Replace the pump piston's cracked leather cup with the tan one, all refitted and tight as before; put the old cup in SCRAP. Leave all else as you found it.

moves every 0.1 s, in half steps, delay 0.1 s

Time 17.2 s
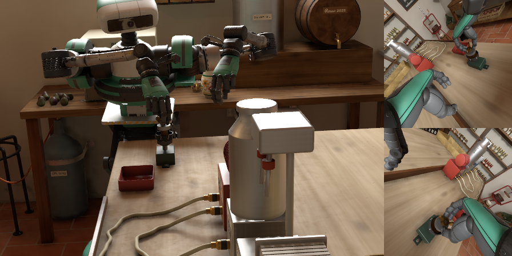C517 R470625687500600500536500407023t515527624i524566626m506566625r490540566l479539560e380585737 L518613707500600500541500591049t515485625i524421625m506422625r490460566l478461560e564588801

Ri500493499m500495500
Ri500494500m500495500
Ri500501500m500495500
Ri499501499m500495500
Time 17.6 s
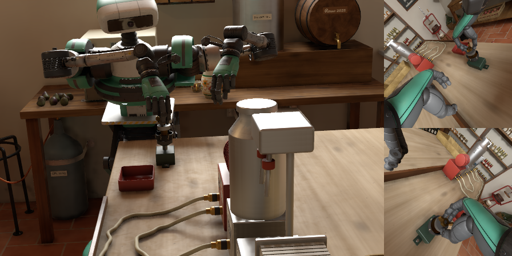C517 R470625687500600500536500407019t515526624i524560626m506560625r490540566l479539560e380585737 L518613707500600500541500591049t515485625i523421625m506422625r490460566l478461560e564588801

Rt500501500i499499499m500499500
Rt500506499i499494499m500499498r500500499l500500499
Rt501510498i499492499m500497498r500500497l500500497
Rt501511497i499491498m500495497
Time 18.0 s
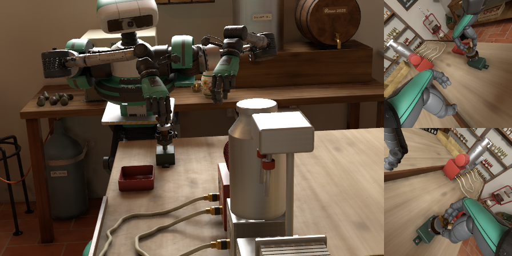C517 R470625687500600500536500407016t515527624i524560626m506558625r490540566l479539559e380585737 L518613707500600500541500591049t515485625i524421625m506422625r490460566l478461560e564588801

Rr500500497l501500497
Rt501509498i499491497m500495498r500500497
R500498502500496500500r500500497l501501498
R502498502500470500500i498491497m500496499r500500497l500501498
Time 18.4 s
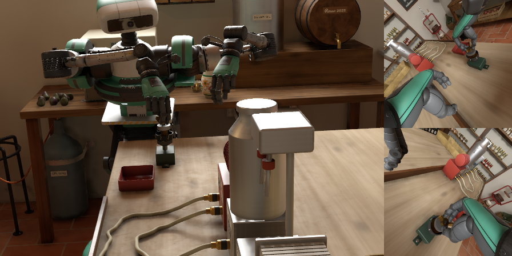C517 R470625687500600500536500407012t515530623i524559626m506556624r490540562l479539556e380585737 L518613707500600500541500591049t515485625i523421625m506422625r490460566l478461560e564588801

R502498502500440500500t502509498r500500497l500500498
R500498502500426498500l500500498e472526498
R499496504500428498500r500501498l500501498
R499486504500454498500
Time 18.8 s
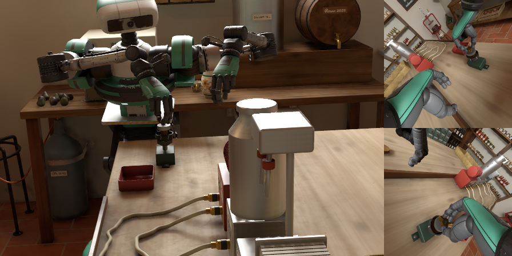C517 R470625687499600500566501425012t515531624i524559626m506556625r490540559l479540553e376589737 L518613707500600500541500591049t515485625i523421625m506422625r490460566l478461560e564588801

R499474504
R499466504i498490497r499501499l500501499
R497462505
R490466510500502500500t502507498i498492497m500498499r500501499
